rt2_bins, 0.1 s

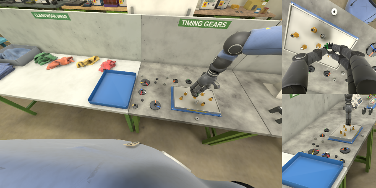R 664 -218 148, 0 1 -100, -56 83 0, 15, tips 0 -19 176, 15 19 177, -15 19 177. Base. Camera 125 20 707, 55 21 -81, 35 -93 -1

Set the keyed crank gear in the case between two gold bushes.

0 127 119 119 128 128 144 254 128 128 128 128 128 128 128 128 128 128 128 128
